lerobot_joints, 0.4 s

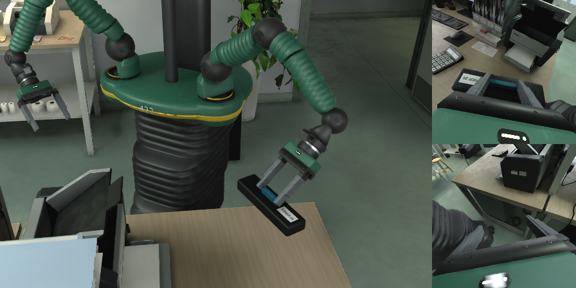R joints 49 30 3 122 46 64 27, 376 -279 219, 25 70 -67, 95 -31 3, 110. L joints 63 46 -2 83 55 72 54, 451 548 246, 63 -43 -64, -56 -83 1, 70. Torso joints 647. Base. Camera 1483 877 1086, -76 -36 -54, -43 90 1
{"right_j1.pos": 49.2, "right_j2.pos": 29.8, "right_j3.pos": 2.6, "right_j4.pos": 121.5, "right_j5.pos": 45.8, "right_j6.pos": 64.1, "right_j7.pos": 26.9, "right_grip.pos": 100, "left_j1.pos": 62.6, "left_j2.pos": 46.3, "left_j3.pos": -2.4, "left_j4.pos": 83.0, "left_j5.pos": 54.8, "left_j6.pos": 72.1, "left_j7.pos": 53.6, "left_grip.pos": 63, "t1.pos": 646.8, "forward.pos": 0.0, "left.pos": 0.0, "turn_left.pos": 0.0}

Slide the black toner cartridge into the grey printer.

{"right_j1.pos": 49.4, "right_j2.pos": 29.6, "right_j3.pos": 2.6, "right_j4.pos": 121.8, "right_j5.pos": 45.8, "right_j6.pos": 64.1, "right_j7.pos": 26.7, "right_grip.pos": 100, "left_j1.pos": 62.8, "left_j2.pos": 46.0, "left_j3.pos": -2.4, "left_j4.pos": 83.2, "left_j5.pos": 54.8, "left_j6.pos": 72.3, "left_j7.pos": 53.4, "left_grip.pos": 54, "t1.pos": 647.0, "forward.pos": 0.7, "left.pos": -1.9, "turn_left.pos": -12.4}
